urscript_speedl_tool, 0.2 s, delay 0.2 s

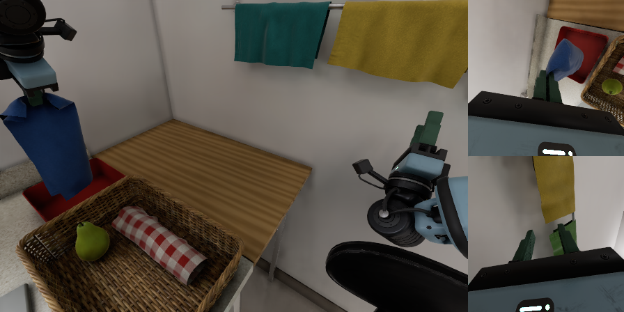R 386 187 375, 45 -61 65, -35 -79 -50, 45. L -412 146 419, -51 79 35, 65 62 -45, 3. Base. Head 10 35. Camera 1392, 0 57 82, 100 0 0

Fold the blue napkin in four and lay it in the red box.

speedl(in_tool([0.000, 0.000, 0.000, 0.00, 0.00, 0.00]), a=5) # right
rq_move(151) # right
speedl(in_tool([0.012, 0.089, 0.044, 0.00, 0.00, 0.00]), a=5) # left
rq_move(255) # left
set_base([0.000, 0.000, 0.00])
set_head([0.00, 0.00])
